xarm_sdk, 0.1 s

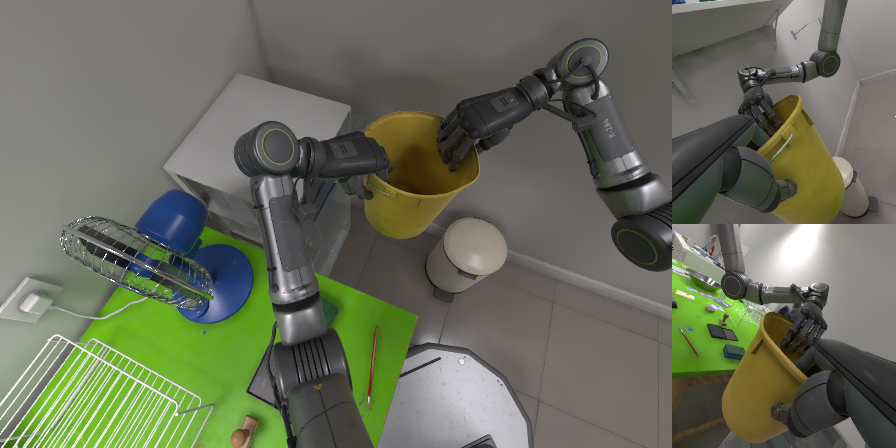R 603 -117 999, -1 36 -93, 7 93 36, 0, tips 19 45 148, 28 62 148, 6 61 148, -15 64 145, -32 73 130. L 597 75 1016, -5 -28 -96, -1 96 -28, 1, tips 19 -45 148, 25 -64 150, 5 -63 149, -15 -63 146, -33 -72 129. Camera 323 241 1542, 40 -12 -91, -37 -93 -4
right.set_servo_cartesian([603.2, -117.1, 999.1, 159.0, -2.1, 176.4])
right.set_gripper_position(0)
right.move_thumb(19.2, 45.3, 147.6)
right.move_index(27.7, 61.8, 148.3)
right.move_middle(5.6, 61.2, 147.6)
right.move_ring(-15.3, 64.1, 144.8)
right.move_little(-32.3, 73.3, 130.1)
left.set_servo_cartesian([597.5, 75.1, 1015.6, -163.6, -2.8, 179.7])
left.set_gripper_position(7)
left.move_thumb(18.6, -44.7, 148.1)
left.move_index(25.3, -64.3, 150.0)
left.move_middle(4.8, -62.7, 148.7)
left.move_ring(-15.4, -62.7, 145.6)
left.move_little(-32.7, -72.5, 129.3)

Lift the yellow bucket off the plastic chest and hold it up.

right.set_servo_cartesian([603.3, -117.0, 999.7, 158.8, -2.2, 176.0])
right.move_thumb(21.4, 79.2, 131.6)
right.move_index(23.8, 45.1, 140.4)
right.move_middle(5.7, 54.7, 143.9)
right.move_ring(-14.0, 58.4, 142.3)
right.move_little(-32.9, 70.1, 129.5)
left.set_servo_cartesian([597.0, 75.4, 1015.6, -163.5, -2.8, 179.7])
left.set_gripper_position(6)
left.move_thumb(18.1, -45.7, 147.8)
left.move_index(25.4, -65.0, 149.8)
left.move_middle(4.8, -63.6, 148.7)
left.move_ring(-15.4, -63.3, 145.5)
left.move_little(-31.9, -74.2, 129.3)
